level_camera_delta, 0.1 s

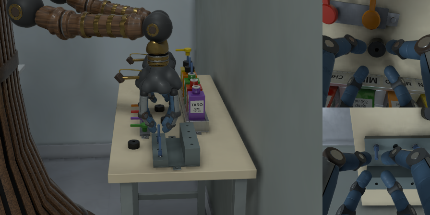R -14 531 1337, 0 100 0, 68 0 73, 30, tips 0 -24 179, 25 0 179, 0 25 179, -25 0 179. L -15 595 1795, -1 100 0, -82 0 58, 49, tips 0 35 179, 35 0 178, 0 -34 178, -34 0 179. Base. Camera 656, 0 34 94, 100 1 0

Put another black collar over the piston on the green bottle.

R500500500500500500501t500500500i501500500m500501500r499500500 L499506501500500500501t500500500i500500500m500499500r500500500 B500500500
